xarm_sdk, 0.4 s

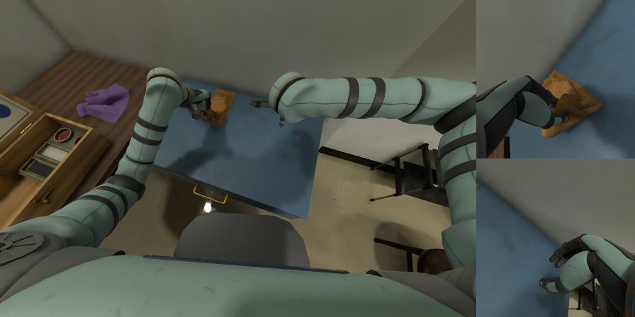R 484 -115 881, 0 0 -100, 89 -46 0, 29, tips 13 19 105, 18 60 105, 3 60 105. L 538 149 836, 1 -1 -100, -91 42 -1, 3, tips 12 -29 105, 16 -44 106, 4 -45 105. Base. Head 4 55. Camera 161 5 1287, 40 4 -91, 6 -100 -1
right.set_servo_cartesian([483.8, -115.0, 881.3, -179.8, 0.0, 62.6])
right.set_gripper_position(307)
right.move_thumb(12.5, 18.6, 104.7)
right.move_index(17.9, 60.2, 105.2)
right.move_middle(3.2, 60.3, 105.4)
left.set_servo_cartesian([537.8, 149.4, 835.5, -179.2, -0.1, -114.6])
left.set_gripper_position(34)
left.move_thumb(12.4, -28.9, 105.2)
left.move_index(16.3, -44.4, 105.8)
left.move_middle(3.8, -45.1, 104.9)
base.move(0.0, 0.0, 0.0)
head.move(3.8, 55.0)

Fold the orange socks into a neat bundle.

right.set_servo_cartesian([482.9, -115.2, 881.8, -179.9, 0.0, 62.6])
right.set_gripper_position(309)
right.move_thumb(12.6, 18.3, 104.7)
right.move_index(17.9, 59.6, 105.2)
right.move_middle(3.3, 59.7, 105.4)
left.set_servo_cartesian([601.5, 129.1, 864.2, -180.2, 0.1, -109.7])
left.set_gripper_position(0)
left.move_thumb(14.3, -48.8, 97.4)
left.move_index(16.1, -31.7, 100.2)
left.move_middle(3.9, -40.7, 102.8)
base.move(-0.1, 0.2, 0.0)
